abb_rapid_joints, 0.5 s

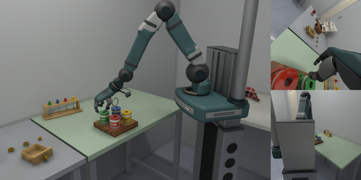R joints 13 25 130 -18 -29, 538 -117 125, 8 -32 -94, 99 16 4, 16, tips 15 25 124, 15 68 125, 7 43 74. Torso joints 701. Base. Camera 631 1031 614, -22 -92 -31, -97 24 0
MoveAbsJ [13.4,24.6,130.1,-17.6,-28.6], vmax, fine, tool0;
g_MoveTo 15.6;
Set_thumb [15.1,25.1,124.3];
Set_index [15.2,67.9,125.4];
Set_middle [6.5,43.5,73.6];
Set_torso [701.1];
Set_base [0.0,0.0,0.0];

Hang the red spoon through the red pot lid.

MoveAbsJ [18.9,34.7,109.7,-8.9,-27.0], vmax, fine, tool0;
g_MoveTo 7.6;
Set_thumb [15.4,31.3,123.7];
Set_index [15.6,60.9,124.7];
Set_middle [6.5,43.5,72.2];
Set_base [-0.1,0.0,0.0];
